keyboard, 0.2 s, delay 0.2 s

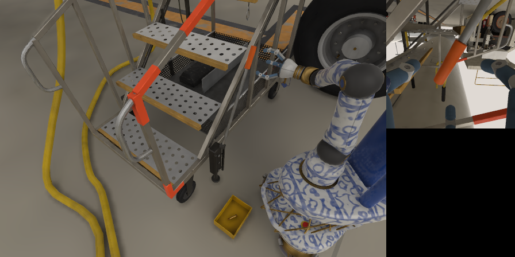R 292 573 916, -78 0 63, -56 -45 -70, 100, tips 0 -58 147, 50 29 147, -50 29 147. Camera 1483, -6 74 67, 100 8 0

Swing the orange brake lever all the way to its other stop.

esc
